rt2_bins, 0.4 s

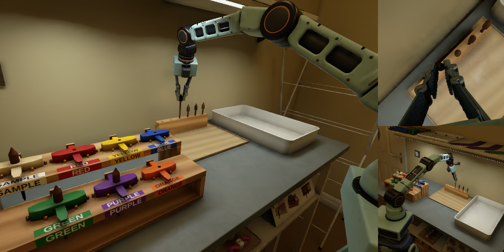R 738 -305 192, 26 -31 -91, -77 -64 0, 15. Base. Camera 224 499 409, 46 -81 -36, -85 -52 7

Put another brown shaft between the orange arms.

0 110 153 144 128 128 128 255 128 128 128
